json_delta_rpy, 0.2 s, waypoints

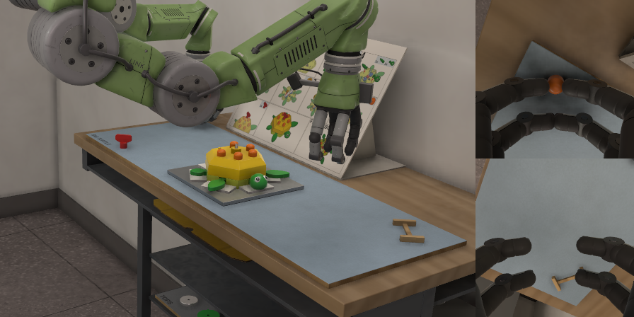R 495 -249 129, 0 0 -100, 84 54 0, 40, tips 19 -28 131, 18 28 131, -18 28 131, -18 -28 131. L 618 379 12, 0 0 -100, 49 -87 0, 11, tips 18 14 131, 18 -13 131, -18 -6 128, -18 6 128. Base. Camera -344 -1142 522, 55 77 -31, 82 -57 5

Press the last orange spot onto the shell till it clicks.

{"right": {"position": {"x": -0.2, "y": 0.2, "z": 0.2}, "thumb": {"thumb_x": 0.0, "thumb_y": 0.1, "thumb_z": 0.0}, "index": {"index_x": 0.0, "index_y": -0.1, "index_z": 0.1}, "middle": {"middle_x": 0.0, "middle_y": -0.4, "middle_z": 0.1}, "ring": {"ring_x": 0.0, "ring_y": -0.3, "ring_z": 0.1}}, "left": {"position": {"x": -2.2, "y": -3.5, "z": 16.8}, "rotation": {"roll": 0.0, "pitch": 0.1, "yaw": -1.0}, "grip": 0.00, "thumb": {"thumb_x": 0.0, "thumb_y": -7.5, "thumb_z": -4.3}, "index": {"index_x": 0.0, "index_y": 11.2, "index_z": -6.3}, "middle": {"middle_x": 0.0, "middle_y": 6.0, "middle_z": -2.2}, "ring": {"ring_x": 0.0, "ring_y": -5.9, "ring_z": -2.2}}, "base": {"forward": 0.1, "left": -0.1, "turn_left": 0.0}}
